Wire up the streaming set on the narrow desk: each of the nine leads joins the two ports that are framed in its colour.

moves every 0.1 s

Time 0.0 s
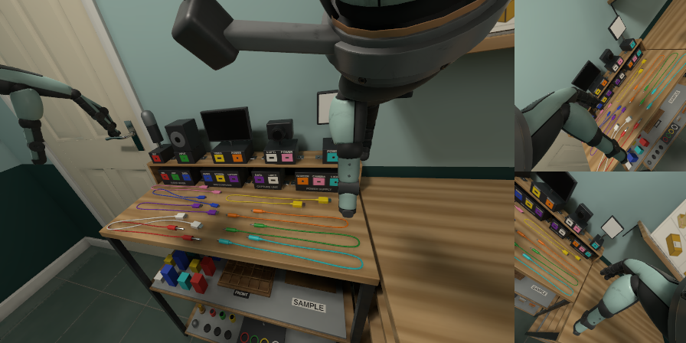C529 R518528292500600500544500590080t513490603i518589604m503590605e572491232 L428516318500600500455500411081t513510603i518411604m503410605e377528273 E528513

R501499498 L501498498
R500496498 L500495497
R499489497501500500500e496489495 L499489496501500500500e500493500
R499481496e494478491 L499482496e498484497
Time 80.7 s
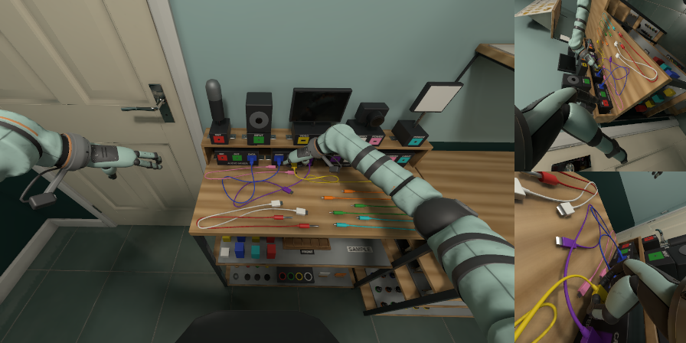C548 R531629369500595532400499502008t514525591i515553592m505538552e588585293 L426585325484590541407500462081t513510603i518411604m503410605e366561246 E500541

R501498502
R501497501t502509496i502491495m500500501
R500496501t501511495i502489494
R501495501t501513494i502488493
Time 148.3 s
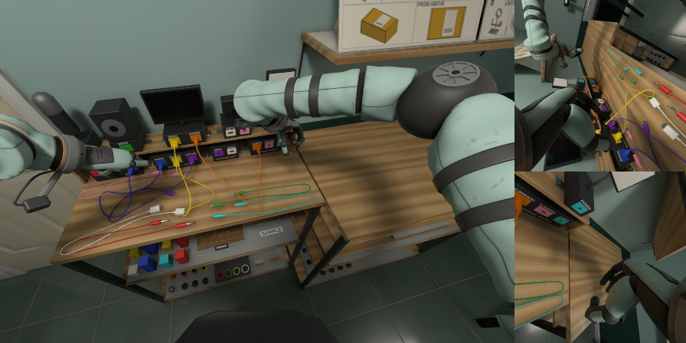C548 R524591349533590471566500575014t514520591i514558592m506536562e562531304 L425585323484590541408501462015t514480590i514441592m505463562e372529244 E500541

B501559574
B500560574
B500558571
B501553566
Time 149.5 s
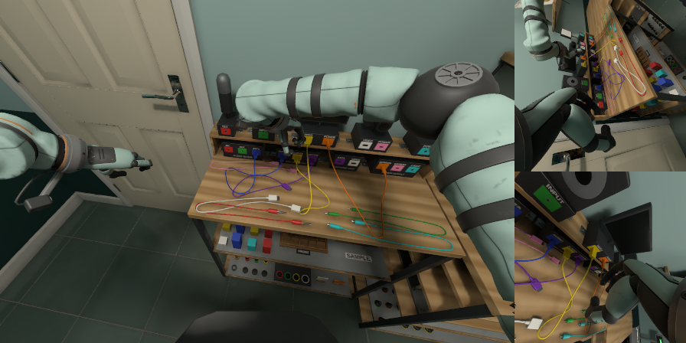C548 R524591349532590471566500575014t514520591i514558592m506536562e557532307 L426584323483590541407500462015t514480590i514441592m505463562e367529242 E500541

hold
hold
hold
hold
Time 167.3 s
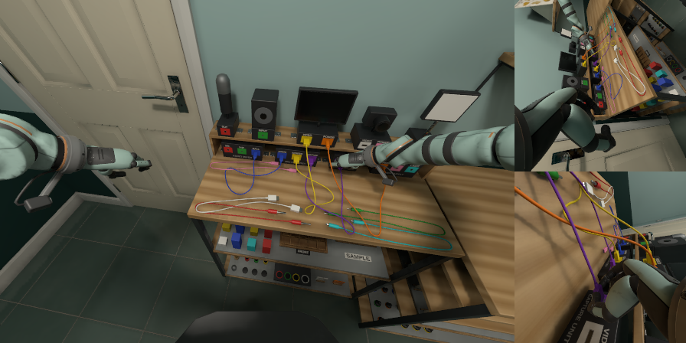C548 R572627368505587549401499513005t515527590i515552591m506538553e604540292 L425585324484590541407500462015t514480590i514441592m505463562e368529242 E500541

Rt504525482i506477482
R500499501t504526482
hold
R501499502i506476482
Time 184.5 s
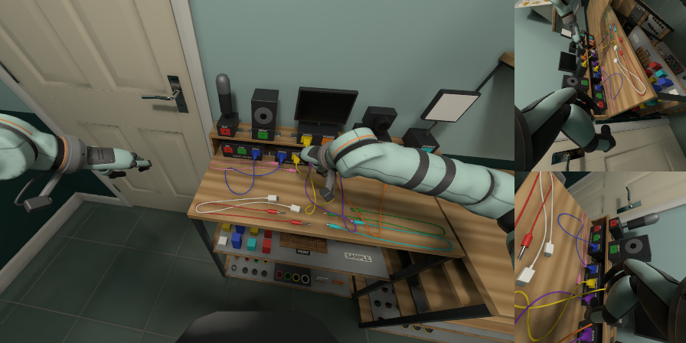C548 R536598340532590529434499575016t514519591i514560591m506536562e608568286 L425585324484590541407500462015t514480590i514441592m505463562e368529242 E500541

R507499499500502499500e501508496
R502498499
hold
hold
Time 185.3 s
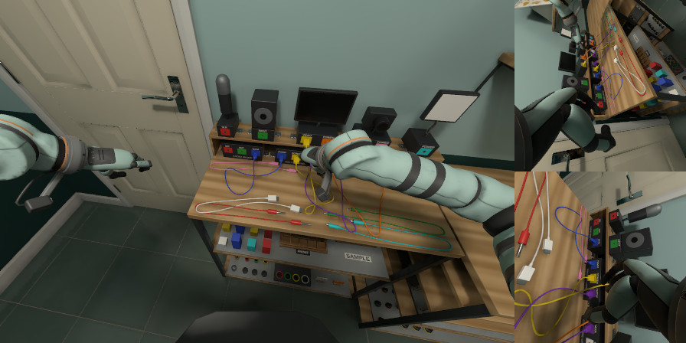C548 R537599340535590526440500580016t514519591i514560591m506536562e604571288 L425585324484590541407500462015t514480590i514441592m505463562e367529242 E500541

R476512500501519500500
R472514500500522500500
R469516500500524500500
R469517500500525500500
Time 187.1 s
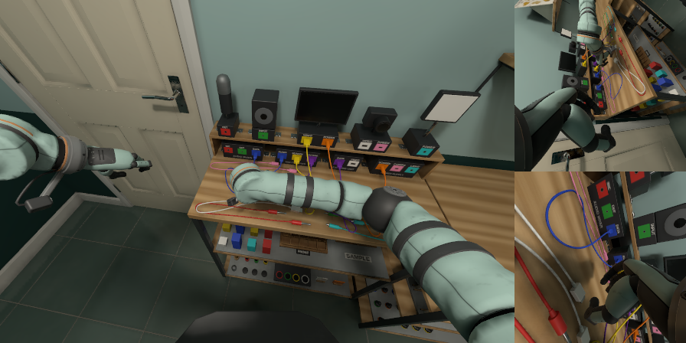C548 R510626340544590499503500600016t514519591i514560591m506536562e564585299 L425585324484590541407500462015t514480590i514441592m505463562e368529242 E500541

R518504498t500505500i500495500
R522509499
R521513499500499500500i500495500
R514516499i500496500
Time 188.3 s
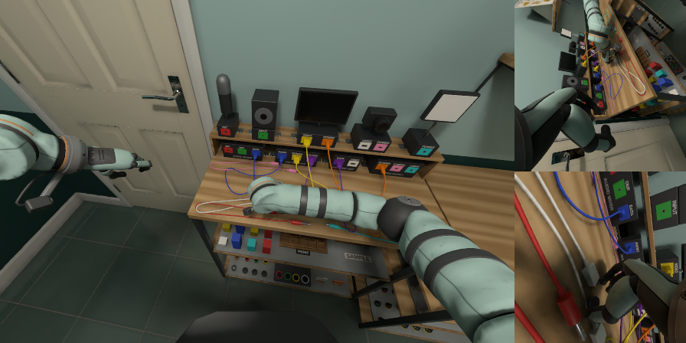C548 R519637340544590499502500600015t514520590i514559591m506536562e572589296 L425585324484590541407500462015t514480590i514441592m505463562e368529242 E500541

R492499499i500502501
R489499499
R488499499t500503500i500497500
R488500500t501506499i501494499m500500498e487498504
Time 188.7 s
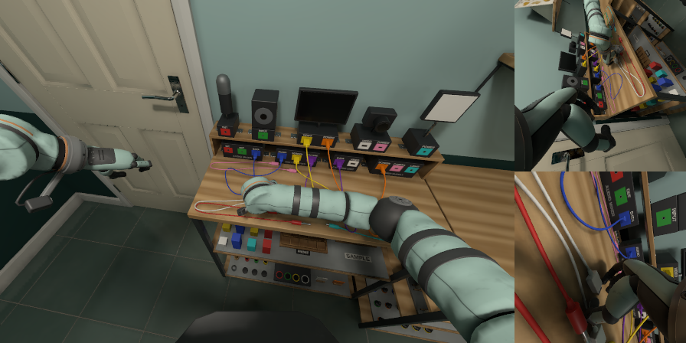C548 R515637339544590499502500600017t514519590i514560591m506536562e567589297 L425585324484590541407500462015t514480590i514441592m505463562e368529242 E500541

R488500500t501507498i501493498m500500497
R490499499t501506498
R492499499t500503500m500500497
R496499499t500498501i499503501m500500497
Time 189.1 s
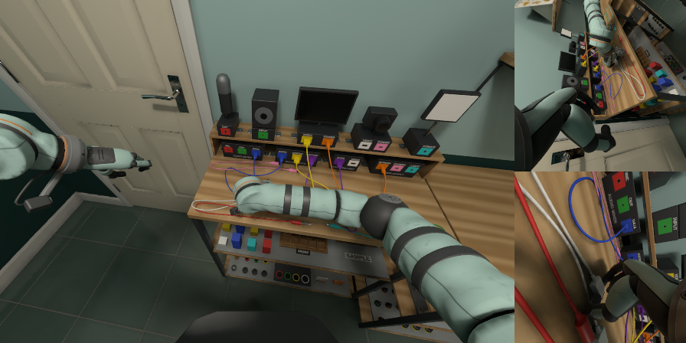C548 R510637340544590499502500600008t514525589i515555590m506536559e563589297 L425585324484590541407500462015t514480590i514441592m505463562e368529242 E500541

R499499499
Ri499501502m500500501
Rt501501500i500498500
Rt501504499i501496499m500501500
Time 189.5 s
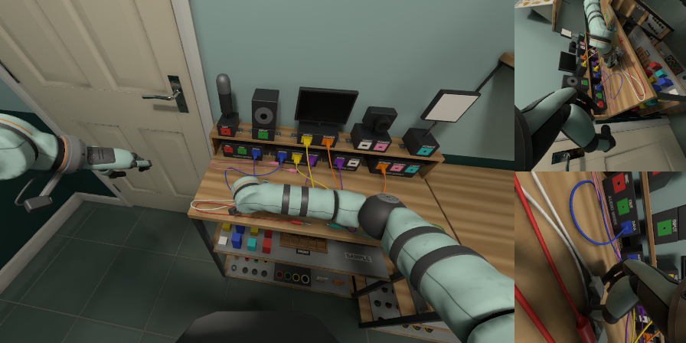C548 R510637340544590499502500600010t514523590i514556591m506536558e562589297 L425585324484590541407500462015t514480590i514441592m505463562e368529242 E500541

Rt501505499i501496499m500500498
Rt501505499i501496499
Rt501505499i501495499m500500497
hold
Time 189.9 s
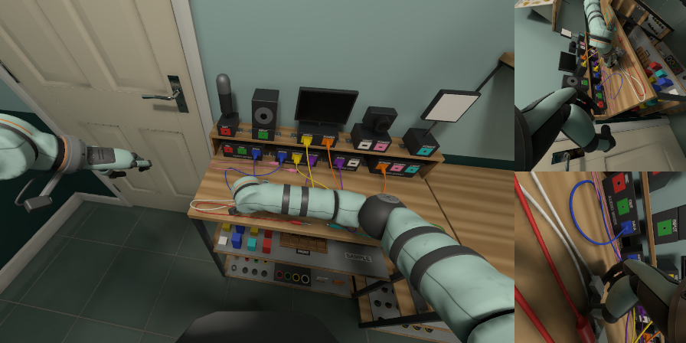C548 R510637340544590499502500600007t515525590i515555590m506536556e562589297 L425585324484590541407500462015t514480590i514441592m505463562e368529242 E500541

Rm500500498
R501494499t501510496i501490496m500501499
R501485499t502516493i503485493
R505475499500499500500t501515493m500501499
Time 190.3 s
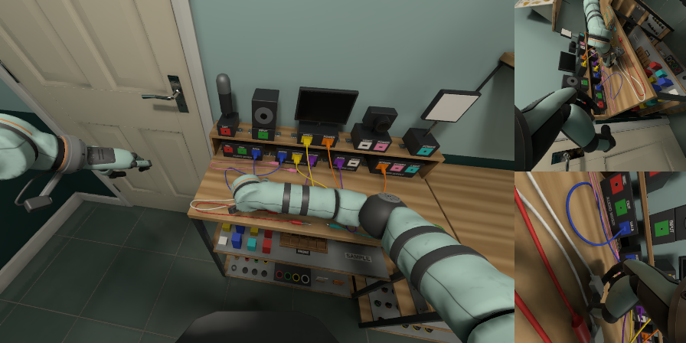C548 R510634340544590499502500600007t515526590i517554591m506537554e563588298 L425585324484590541407500462015t514480590i514441592m505463562e368529242 E500541

R512466498500497500500t501511495i500489495m500501499
R523460497500491500500t501508496i493493496
R535460495500482500500t502510495i493491495m500500499e551477500
R545464493500476500500t502511495i500488494
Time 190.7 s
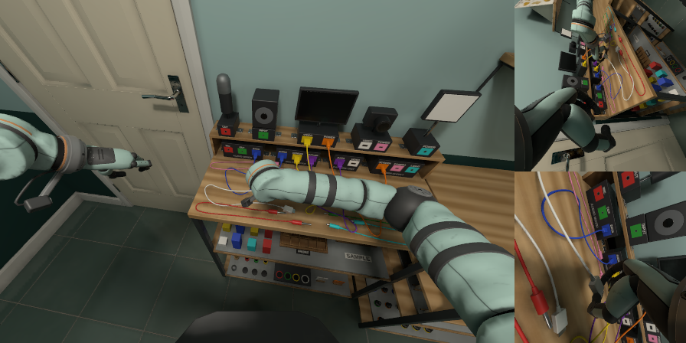C548 R519619339543590506487500599007t514526590i515554591m506538553e577582298 L426585324484590541407501462015t514480590i514441592m505463562e368529241 E500541

R552471490500474500500t501513493i502486492
R555479487499474500500t501515492i503484491
R557486485499475500500t501517491i502483490
R558491485500474500500
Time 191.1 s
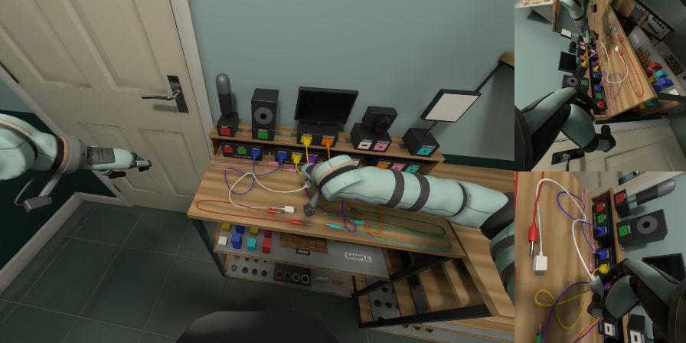C548 R542610335537590521451500587007t514526590i515554591m506538552e609571284 L425585324484590541407500462015t514480590i514441592m505463562e368529241 E500541

R559495487500474500500i504483489
R560499492499474500500t501517491i502483490
R560503498499473500500
R555506506500474500500
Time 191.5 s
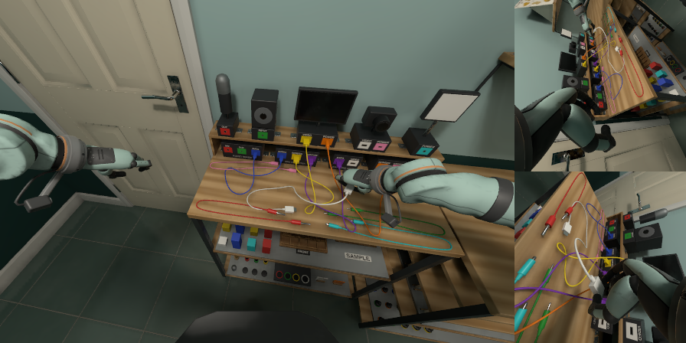C548 R563609332528591532424501565007t513526590i515554591m506538552e629552258 L425585324484590541407500462015t514480590i514441592m505463562e367529242 E500541

R546509516500478500500t501517491i504482489
R538512525501479500500
R526515535501478500500
R513518541501478500500
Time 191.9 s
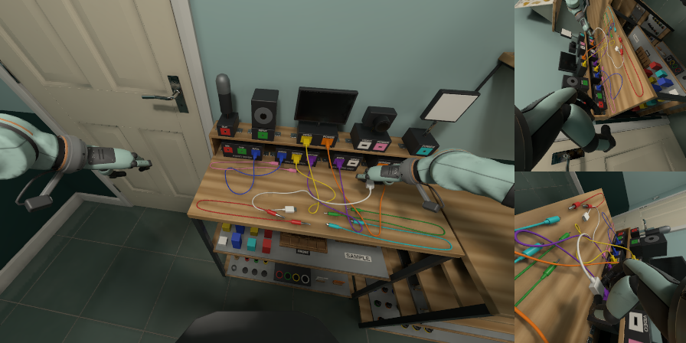C548 R583616343514591540405500532007t511526590i515554592m506538552e629552258 L425585324484590541407500462015t514480590i514441592m505463562e367529242 E500541

R503521538501483500500
R499521532501490500500t501516491i504482488e481531530
R497519525500495500500e482521525
R497516518500498499500e484517520
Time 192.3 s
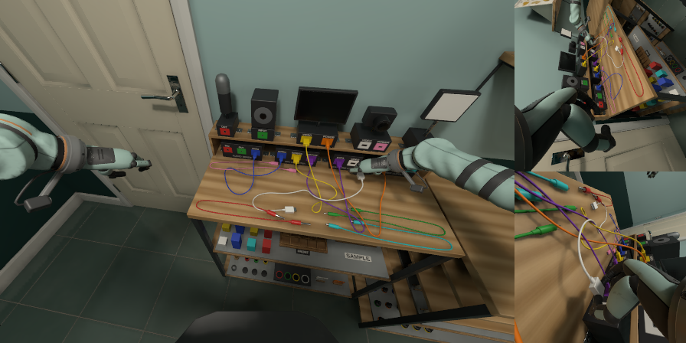C548 R584624357506590542401499516007t511526590i515554592m506538552e621565270 L425585324484590541407500462015t514480590i514441592m505463562e367529241 E500541

R498510512
R499504508t500516492
R500500504t499514493i503483489
R500498501t500510496i502488493
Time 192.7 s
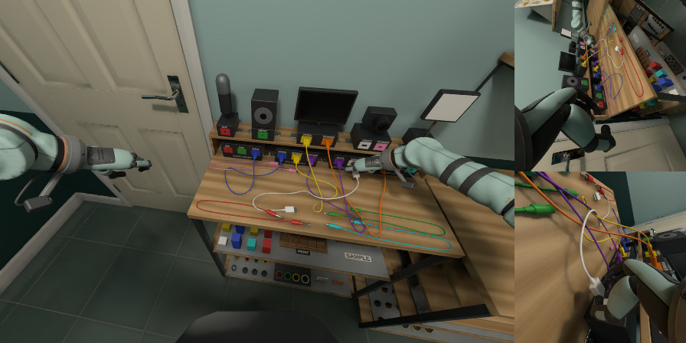C548 R584628363506590542401500515007t509526590i516554592m506538552e618569274 L425585324484590541407500462015t514480590i514441592m505463562e367529241 E500541

Rt503506498i501492496
hold
Rt504507497
hold
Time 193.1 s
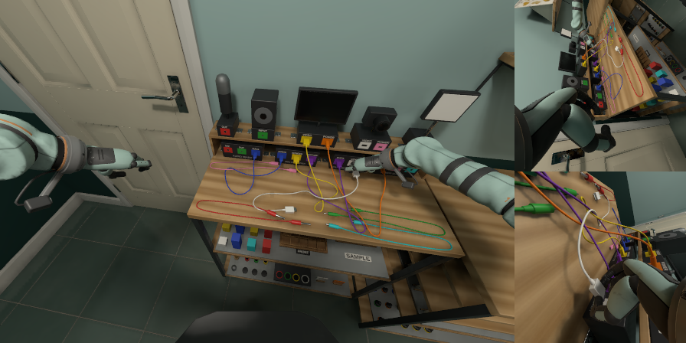C548 R583628363506590542401500515007t510525590i516553591m506538552e618569274 L425585324484590541407500462015t514480590i514441592m505463562e367529242 E500541

hold
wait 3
R499498499
hold
hold
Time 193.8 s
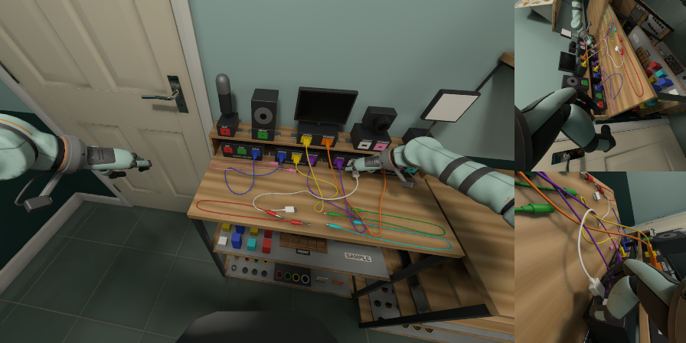C548 R583628363506590542401500515007t510525590i516553591m506538552e618569274 L425585324484590541407500462015t514480590i514441592m505463562e367529242 E500541

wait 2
R500499499500500501500
R501499502500502502500t502507497i501494497
R501498505499504504500t502506498
R501498507498505505500i500495497
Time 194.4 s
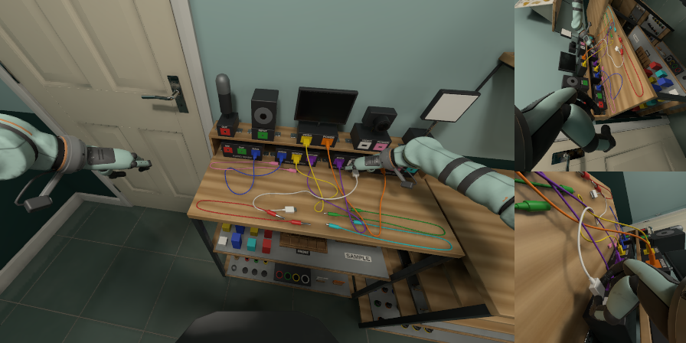C548 R583628364505591542401498517007t510525590i516553591m506538552e617570275 L425585324484590541407500462015t514480590i514441592m505463562e367529242 E500541

R501498508498505506500t502505498
R501498506498504505500i500495498
R500499504499503503500
hold
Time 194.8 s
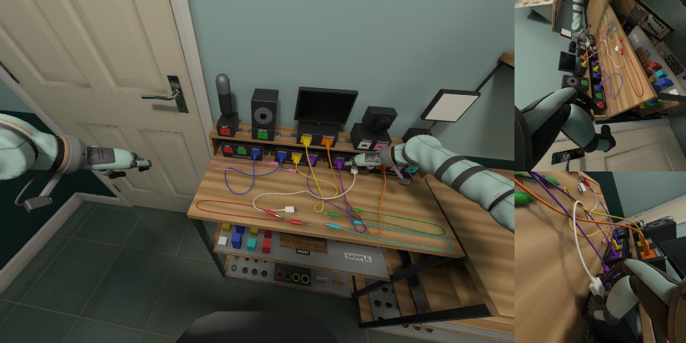C548 R584628367501592538403491523008t511525590i515554591m506538552e615571277 L425585324484590541407500462015t514480590i514441592m505463562e367529241 E500541

Rt501505498
hold
R500498499i501495498
hold
hold
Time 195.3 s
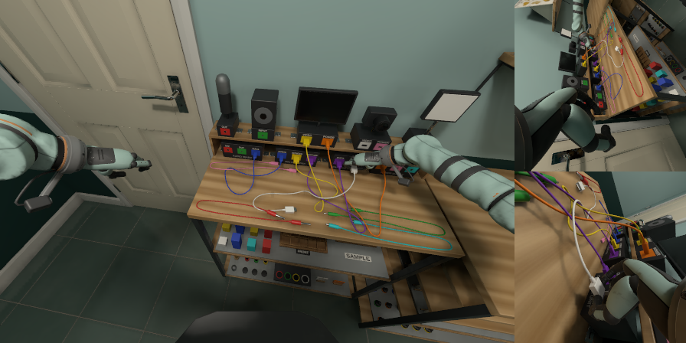C548 R584628367501592539403491524008t512525590i515554591m506538552e615571277 L425585324484590541407500462015t514480590i514441592m505463562e367529242 E500541

R500498499500498499500
R501498500500497497500
R501497501500496497500
R500497501501496498500
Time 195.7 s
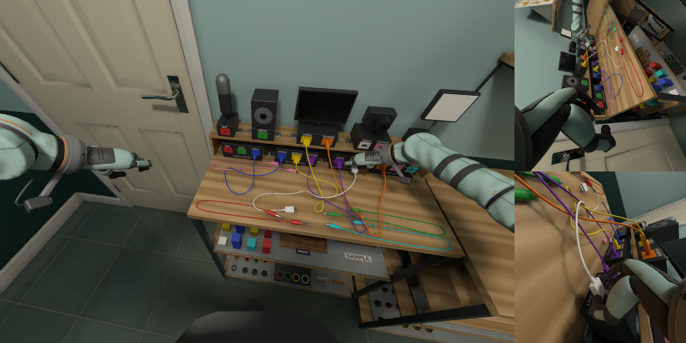C548 R584628368502592538402494520008t512525590i515554591m506538552e614571278 L425585324484590541407500462015t514480590i514441592m505463562e367529242 E500541

R500498501
R500499502500500499500
R500498503
R501498502
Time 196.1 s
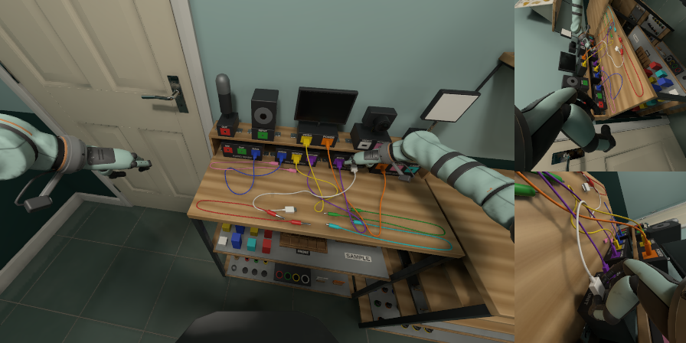C548 R584628369502592539402495518008t512525590i515554591m506538552e613571280 L425585324484590541407500462015t514480590i514441592m505463562e367529242 E500541

R501498502
Rt501507497i501493496
Rt500508497i501492496
R500499500t500509496i501491495
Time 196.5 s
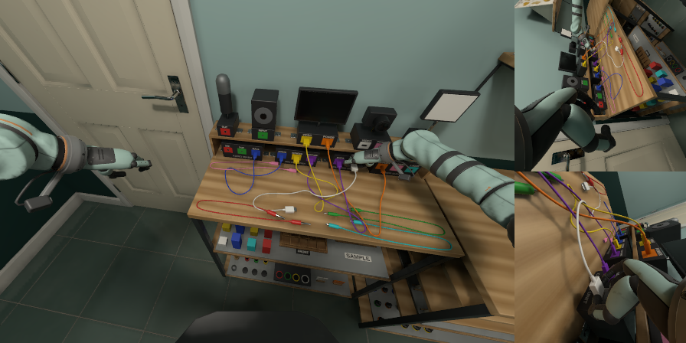C548 R584628370503592539402495518008t512525590i515553591m506538552e612571281 L425585324484590541407500462015t514480590i514441592m505463562e368529242 E500541

Rt500511496i502490495
Rt500512495i502489494
hold
Rt500511495
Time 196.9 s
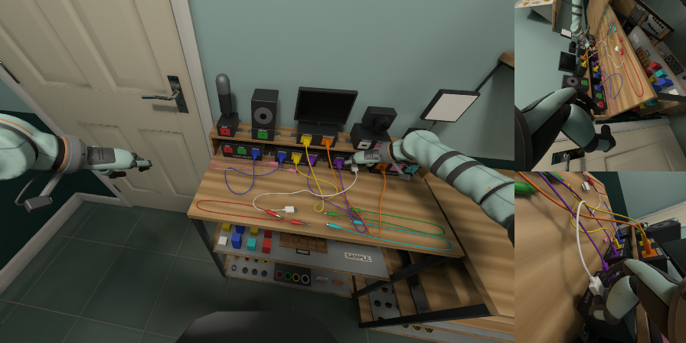C548 R584628370503592539402495518007t511525590i516553591m506538552e612571280 L425585324484590541407500462015t514480590i514441592m505463562e367529242 E500541

hold
hold
hold
hold
R500499500501503501500t500513494i501487493
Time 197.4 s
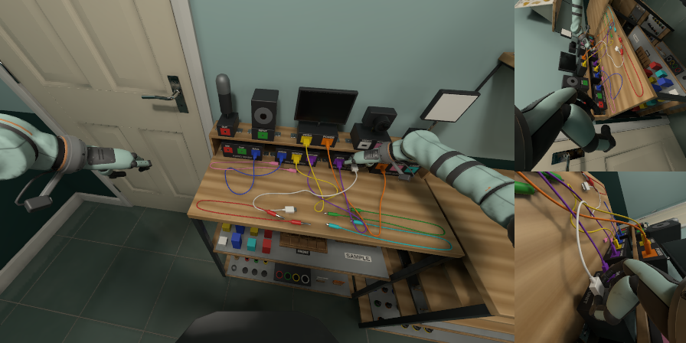C548 R584628370503592539402495518007t511526590i516553591m506538552e612571280 L425585324484590541407500462015t514480590i514441592m505463562e368529242 E500541

R499498500501505503500t500514494
R499498500502506503500i502486492
R500499500502506503500t501514493
R500499501
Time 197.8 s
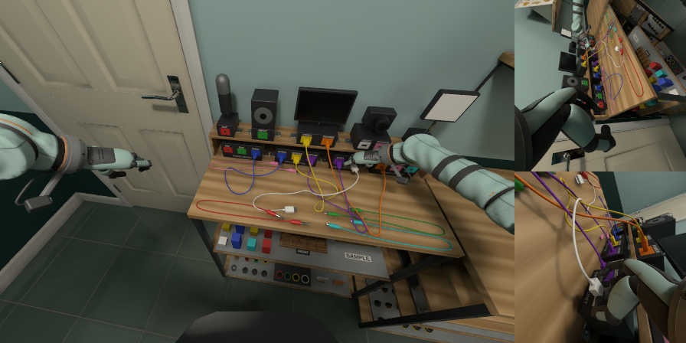C548 R584628370502591541404491525006t508526590i521552591m506538552e614572278 L425585324484590541407500462015t514480590i514441592m505463562e367529242 E500541

R500499501t504512495i493495498
Rt507507498i491500501
R500498500t508508498i493497499
Rt507509496i499488493
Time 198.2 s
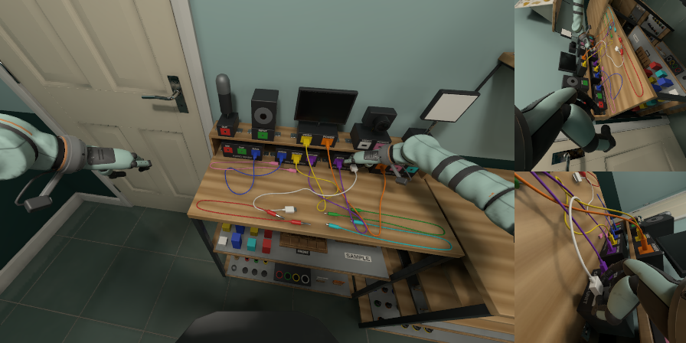C548 R584628370502591541404490527006t510527590i516554593m506538552e614572278 L425585324484590541407500462015t514480590i514441592m505463562e368529242 E500541

Rt504511495i502485491
Rt502513494i502484490
Rt502514493
Ri497487492
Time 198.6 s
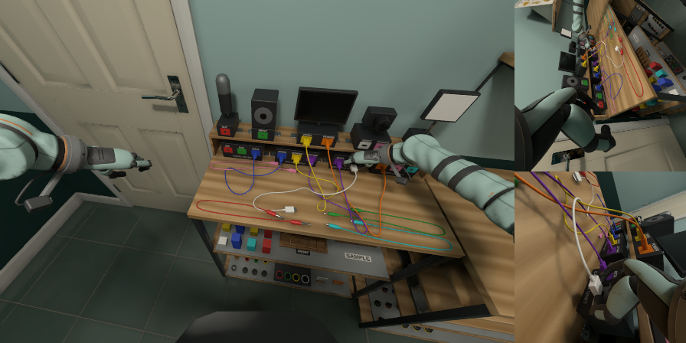C548 R584628370502591541404490527006t511526590i519553592m506538552e614572278 L425585324484590541407500462015t514480590i514441592m505463562e367529242 E500541

Ri500486491
Rt502510495i502488493
Rt502511495i503487492
Rt502513494i503485491
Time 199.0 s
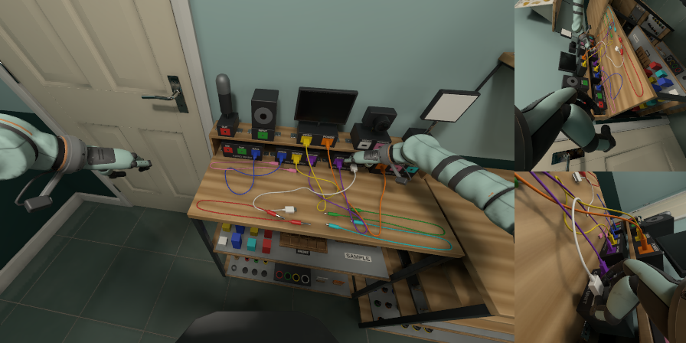C548 R584628370502591541404490527007t510526590i516553591m506538552e614572278 L425585324484590541407500462015t514480590i514441592m505463562e368529242 E500541

hold
Rt502514494
hold
Rt503513494i501487492
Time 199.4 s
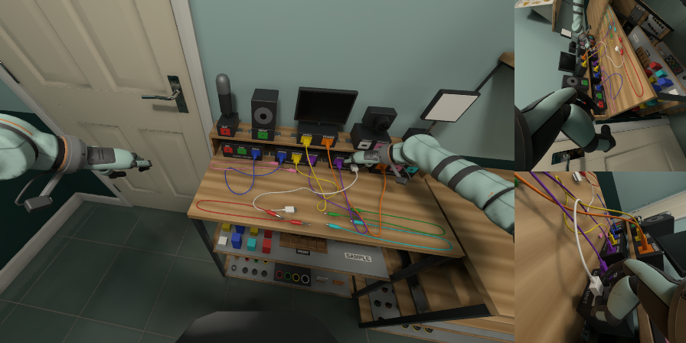C548 R584628370502591541404490527007t509526590i517553591m505538552e614572278 L425585324484590541407500462015t514480590i514441592m505463562e368529242 E500541

Rt503514494i501485491
Ri501486491
hold
R500498497
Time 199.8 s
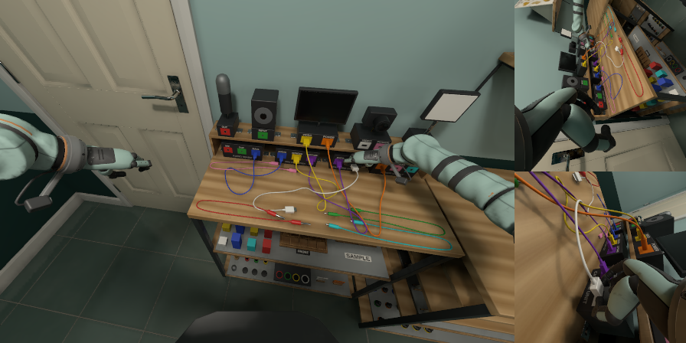C548 R584628370502591541404490527006t507526590i515553591m505538552e614572278 L425585324484590541407500462015t514480590i514441592m505463562e368529242 E500541

R499499490i503485491
R500501482500500499500t504511496i502488494
R502505476501499495500t505508497i501491496e514492485
R503510475501499493500t506510496i502490495e512492486
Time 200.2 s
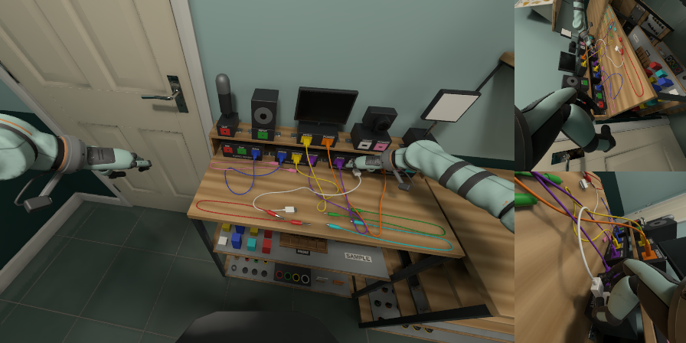C548 R585629363505591542404493527006t508526590i515552591m506538552e619570273 L425585324484590541407500462015t514480590i514441592m505463562e367529241 E500541

R504515480500498494500t505512495i502488493e506498492
R504516487500498495500t504514494i503487492e502503496
R502513494t503510495i502490494
R500508498t501506498i500494497
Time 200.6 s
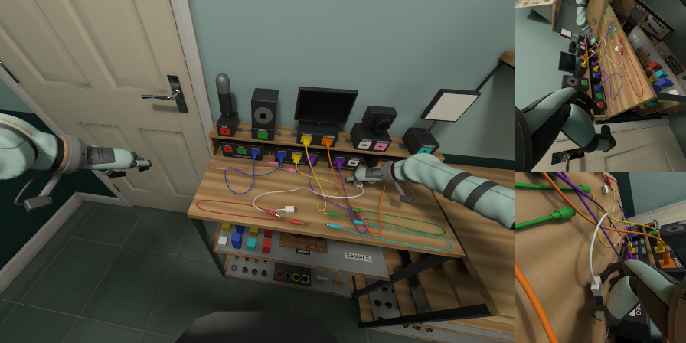C548 R586636358511590542403500525006t509526590i520552591m506538552e621570270 L425585324484590541407500462015t514480590i514441592m505463562e367529242 E500541

Rt501501500i495499500
Rt500499500i497501500
Rt500498500i499502500
Rt500498500i499502500
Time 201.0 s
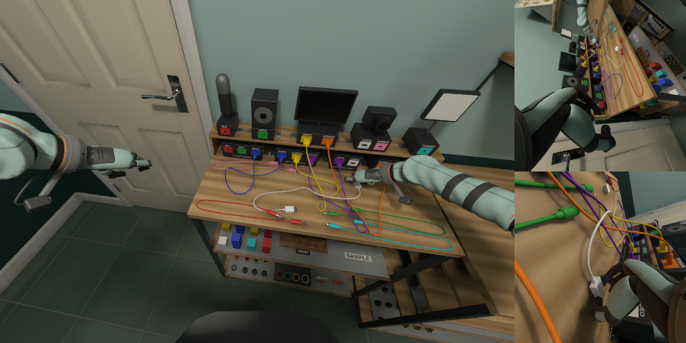C548 R586637358511590542403500525009t509524591i515553591m506538552e620571270 L425585324484590541407500462015t514480590i514441592m505463562e368529242 E500541

Rt500497500i499503500
R500499499t501494500i499508501m500499503
Rt503494500i499509501m500499506
Rt504497500i499508501m500499507
